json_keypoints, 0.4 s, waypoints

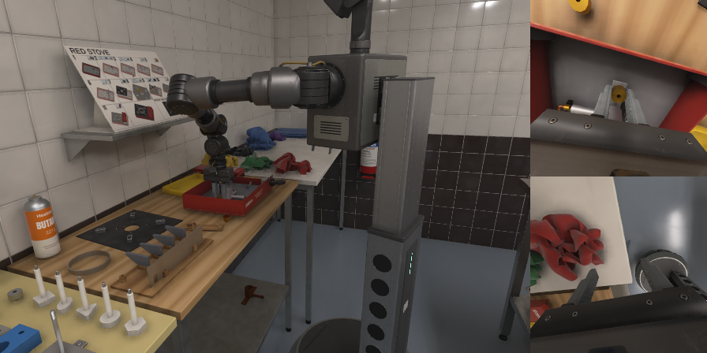R 403 -382 132, 16 -6 -98, -93 -34 -13, 76. L 493 234 46, 0 0 -100, 93 37 0, 24. Camera -445 1059 513, 62 -73 -30, -77 -64 -2
{"right": {"points": [383.7, -374.2, 250.5, 447.7, -365.7, 138.5, 358.3, -398.1, 126.0]}, "left": {"points": [492.8, 234.4, 166.1, 513.8, 242.5, 46.1, 472.5, 226.3, 46.0]}}

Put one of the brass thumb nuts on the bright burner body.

{"right": {"points": [383.8, -373.6, 250.9, 447.8, -365.2, 138.9, 358.4, -397.6, 126.4]}, "left": {"points": [493.5, 235.9, 165.9, 501.6, 229.8, 45.9, 485.4, 241.4, 45.9]}}
